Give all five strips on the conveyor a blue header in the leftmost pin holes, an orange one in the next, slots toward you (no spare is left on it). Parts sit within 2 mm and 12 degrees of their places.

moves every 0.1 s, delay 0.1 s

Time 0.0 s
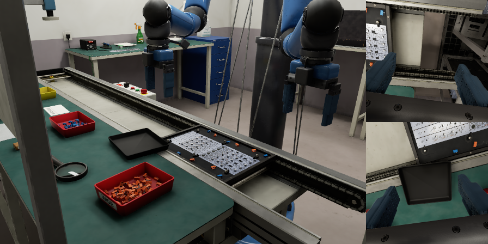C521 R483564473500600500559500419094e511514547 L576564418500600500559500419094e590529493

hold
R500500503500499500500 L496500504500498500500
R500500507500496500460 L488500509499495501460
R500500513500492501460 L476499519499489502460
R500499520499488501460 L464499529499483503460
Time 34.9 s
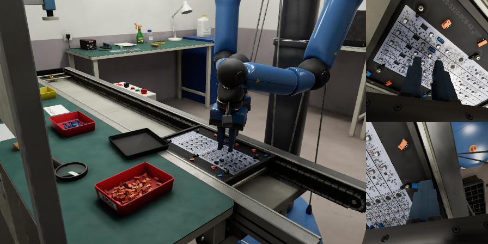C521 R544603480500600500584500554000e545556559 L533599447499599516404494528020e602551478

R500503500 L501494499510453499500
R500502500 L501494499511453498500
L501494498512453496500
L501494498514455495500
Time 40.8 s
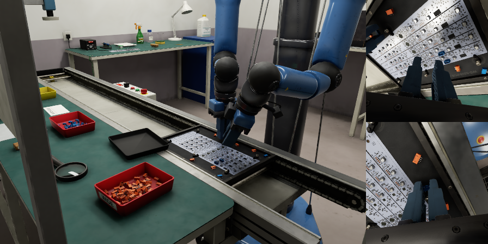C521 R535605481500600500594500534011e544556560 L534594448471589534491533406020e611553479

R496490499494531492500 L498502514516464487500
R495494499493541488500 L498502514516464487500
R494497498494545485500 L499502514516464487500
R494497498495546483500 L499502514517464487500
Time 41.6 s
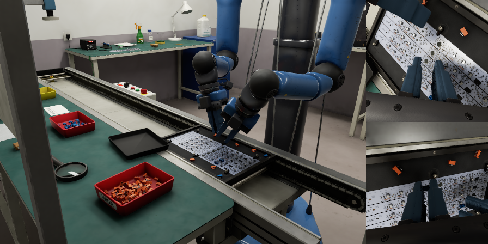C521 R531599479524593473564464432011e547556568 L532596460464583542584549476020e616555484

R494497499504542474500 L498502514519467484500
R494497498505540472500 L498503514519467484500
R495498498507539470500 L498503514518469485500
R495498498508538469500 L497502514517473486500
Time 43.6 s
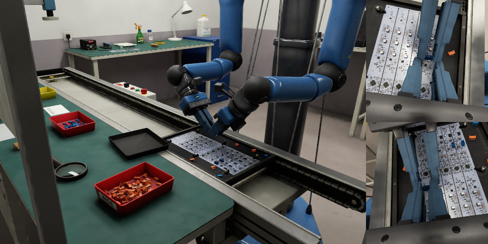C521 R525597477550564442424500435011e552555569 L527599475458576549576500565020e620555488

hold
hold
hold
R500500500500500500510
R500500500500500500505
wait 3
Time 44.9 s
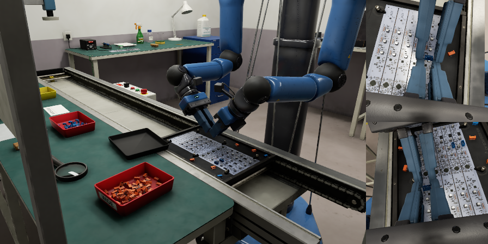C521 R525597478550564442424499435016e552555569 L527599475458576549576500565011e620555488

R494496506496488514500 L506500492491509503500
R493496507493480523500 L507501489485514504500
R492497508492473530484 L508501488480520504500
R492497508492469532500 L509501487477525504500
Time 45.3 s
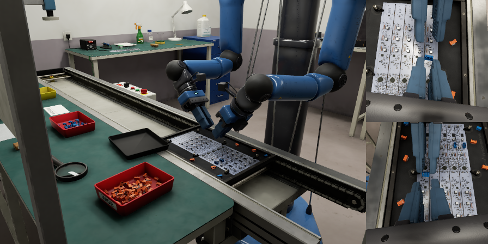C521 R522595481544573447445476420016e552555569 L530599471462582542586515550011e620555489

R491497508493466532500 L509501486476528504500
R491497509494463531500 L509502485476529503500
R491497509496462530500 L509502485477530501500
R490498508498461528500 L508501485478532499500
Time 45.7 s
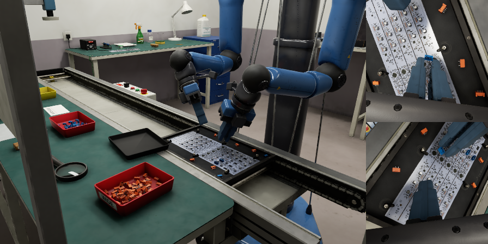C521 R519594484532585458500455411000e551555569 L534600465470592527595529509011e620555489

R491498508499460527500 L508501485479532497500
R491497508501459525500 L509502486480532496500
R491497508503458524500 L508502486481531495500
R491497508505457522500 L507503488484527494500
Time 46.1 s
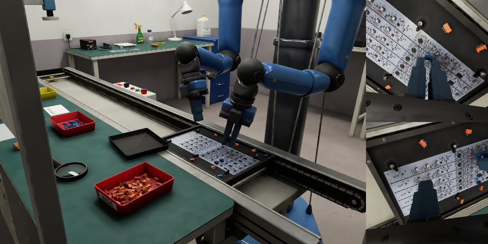C521 R514593488514595473573471438000e549556568 L538601458483598505584517449011e619555489

R491497508507457520500 L506505491488522494500
R491497508508459518500 L504507494493515496500
R492498507509462515500 L502508496496508498500
R495499505508471510500 L501506498498503499500
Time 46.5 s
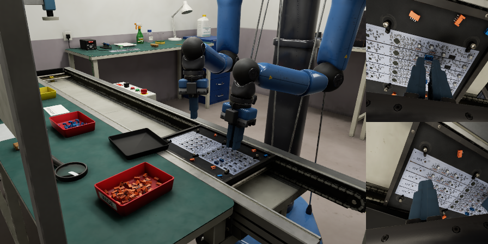C521 R510591491498599487600501494000e547556566 L540603454490599493567502425011e619555489

R497499503505482506500 L500504500
R498499502503491503500 L500502501500500500500
hold
hold
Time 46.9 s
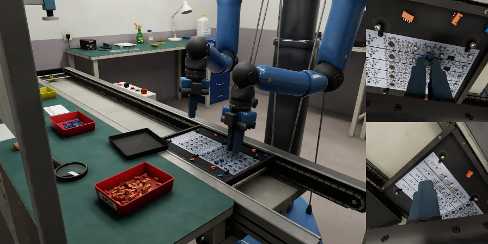C521 R509591493492599493598509518000e546556566 L540605454491599492565500424011e619555490

hold
L501501499
L502502499
L502502499
L501502499
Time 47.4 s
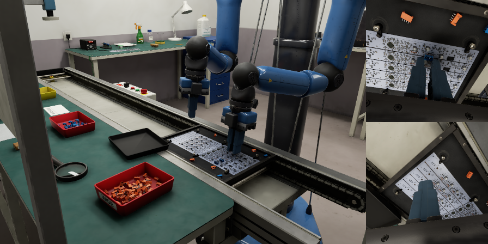C521 R508591493492599493598509519000e546556565 L540605454491599492565500424011e619555490

L500502499
hold
L499501500
L500502500
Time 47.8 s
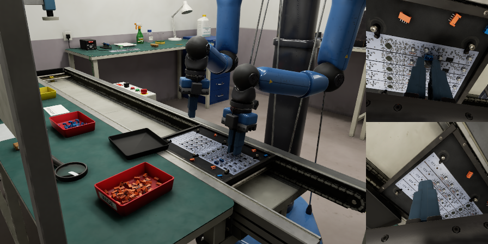C521 R509591493492599493598509518000e546556565 L541606454491599492565500424011e619555490

hold
L500500500
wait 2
L500500500500500500510
L500500500500500500505
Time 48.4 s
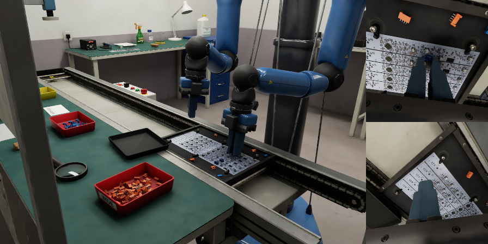C521 R509591493492599493598509518000e546556565 L540607454491599492565500424011e619555490

hold
hold
hold
hold
hold
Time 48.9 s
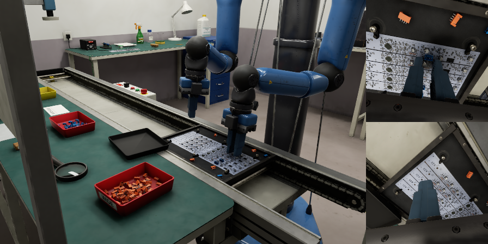C521 R509591493492599493598509518000e546556565 L540607454491599492565500424016e619555490

hold
L500499500
L500498500
R501501496500499500500 L500494501
R503502487500497500500 L501490501
R506503474501495500500 L505486506504501503504
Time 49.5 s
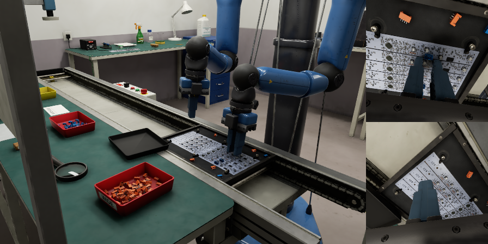C521 R509591492492599493598509519000e546556565 L540606454491599492565500424016e619555490

R508505459502492499500 L511481515509501507500
R510506447502489499500 L517481523514501511500
R512507442502488499500 L523482531519501515500
R513507441502487499500 L522485531519501515500
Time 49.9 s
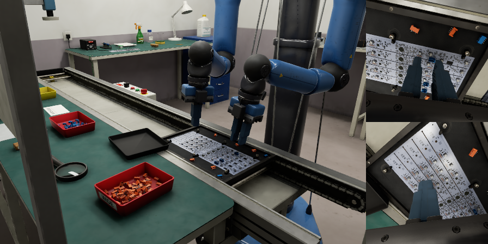C521 R512594475494600495595508531000e541555551 L545598460481598504564516425020e626556493

R513507441502487498500 L515489524514501511500
R512507441501488498500 L508493514508501506500
R511508441501488498500
R511508443501488498500 L500500501
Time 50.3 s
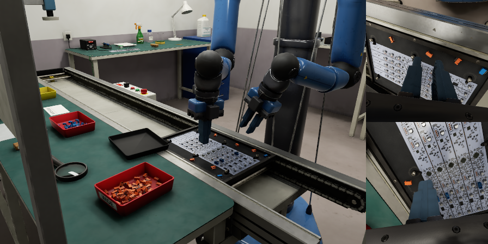C521 R518597449496600498588504548000e537549528 L552593470465590525558542430020e637555500

R510508446501488498500
R509509454501490498500
R507510467500493499500
R504511481
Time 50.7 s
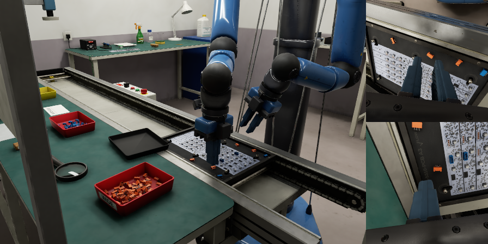C521 R522602424500600501577500563000e535532501 L552593470465590525558542430020e638555500

R501509493499499500500
R499506499
hold
hold
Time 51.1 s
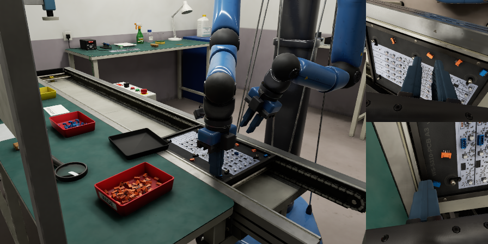C521 R523605421500600500576500565000e535530498 L552593471465590525558542430020e638555500

hold
R502500502
R503501504
R504502507
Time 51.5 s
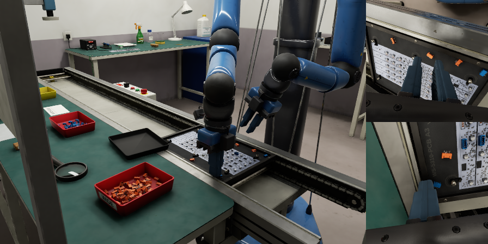C521 R523605421500600500576500565000e535530499 L552593470465590525558542430020e638555500

R504503509
R504502508
R503502505
R502503502
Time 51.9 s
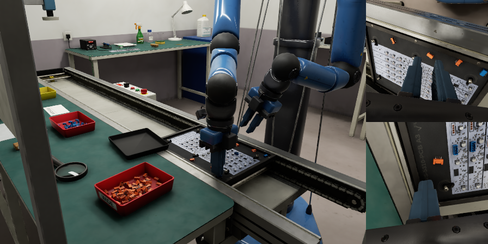C521 R525606425500600500576500565000e536534503 L552593470465590525558542430020e638555500

R501504501
R500503501500502500500
R500501501500507500500
R500501502500513500500
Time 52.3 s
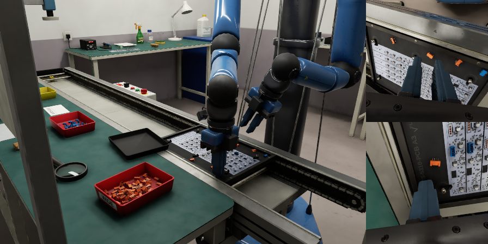C521 R525607425500600500578501563000e536534503 L552593470465590525558542430020e638555500

R500501503500519500500
R500501503500524500500
R500501504500528500500
R501501504500531500500
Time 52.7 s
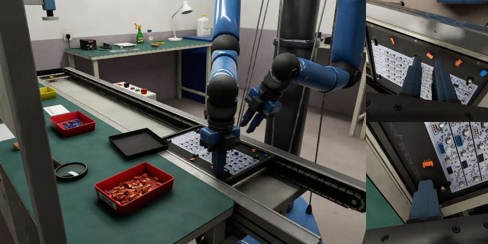C521 R526607426500600499593501536000e537536505 L552593470465590525558542430020e638555500

R501501503501533500500
R501501503501532500500
R500501503500530500500
R500501502500527500500
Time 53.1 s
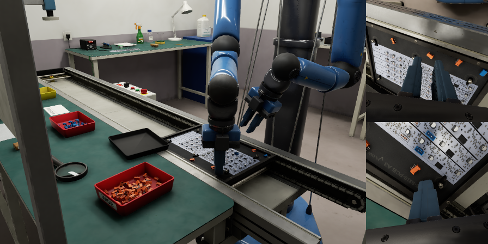C521 R526607427499600500600501495000e537536505 L552593471465590525558542430020e638555500

R500501502500522499500
R500501502500515500500
R500501501500510500500
R500499501
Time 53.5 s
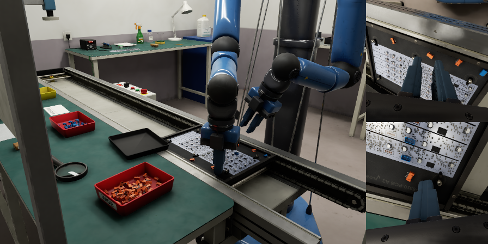C521 R526607428500600499593500463000e537537506 L552593470465590525558542430020e638555500

R500497501500502500518
R500495499500503500500
R500495499500506500500
R499496498500519500500
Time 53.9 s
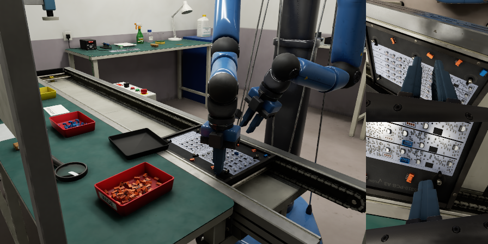C521 R526606428500600500590500457000e537537507 L552593470465590525558542430020e638555500

R498498497500530500500
R498499496500530500500
R499500497500523500500
R500500499500513500500
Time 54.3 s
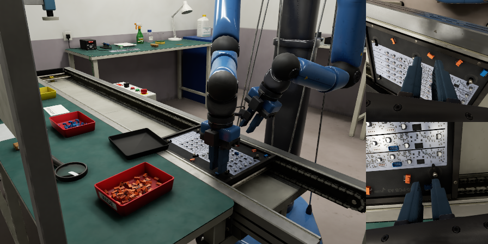C521 R525605427500600500569500428018e537536505 L552593471465590525558542430020e638555500

hold
hold
hold
R500501500500499500500
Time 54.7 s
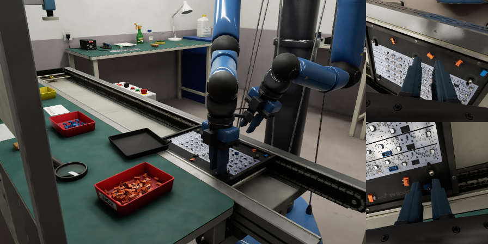C521 R525605427500600500560500420018e537536505 L552593470465590525558542430020e638555500

R500503500500498500500
R500504500500497500500
R500504500500497500500
R500504500500498499500
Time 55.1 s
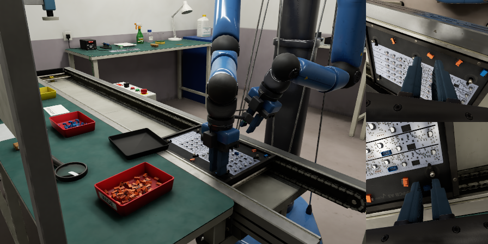C521 R525607426500600500563500422018e537536505 L552593470465590525558542430020e638555500

R500503500500499499482
R500501500500499500500
hold
hold
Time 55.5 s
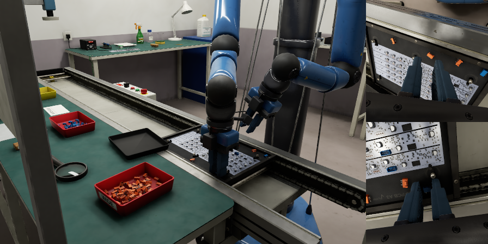C521 R525608426500600500564500424018e536535504 L552593470465590525558542430020e638555500

hold
hold
hold
R500499500
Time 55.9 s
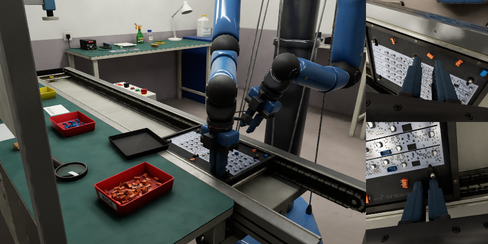C521 R525608426500600500565500424011e536535505 L552593470465590525558542430020e638555500

R500497500
R500492501
R500488503500501499500
R500486508497507497500
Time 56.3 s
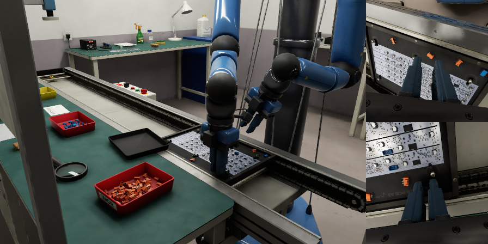C521 R525605427500600500564500423011e536536505 L552593470465590525558542430020e638555500

R500487516494515494500
R500490528492524490500
R500493536490531486500
R500495540491534482500
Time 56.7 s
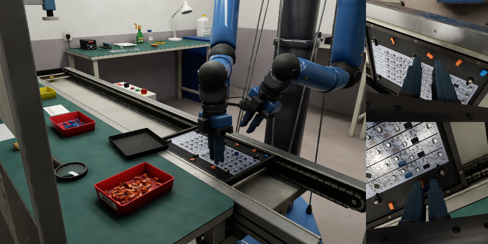C521 R525600435510599488540485410011e536544517 L552593470465590525558542430020e638555500

R500496541492534479500 L500500500501499500500
R501497541493534477500 L497501500503495499500
R501497541495534475500 L494502500507489497500
R501497541497532473500 L489503500513479495500
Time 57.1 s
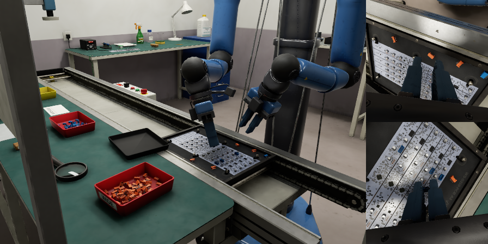C521 R525598453529590467484470406011e538554543 L551593471464590527562544435020e637555500

R500497540498530471500 L484503500518470492500
R500497539499528471500 L481504500522465489500
R500497536500524472500 L480505500524463487500
R501498527501517478500 L479505500525463486500
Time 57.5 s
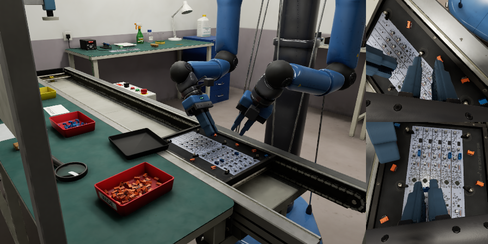C521 R525597471545572448435486425011e546556563 L544595470462586535588545484020e632556496

R501499516501511486500 L479504500525463485500
R500499507501505494500 L480504500524465485500
L480504501523468485500
R500500500 L482504504519475487500
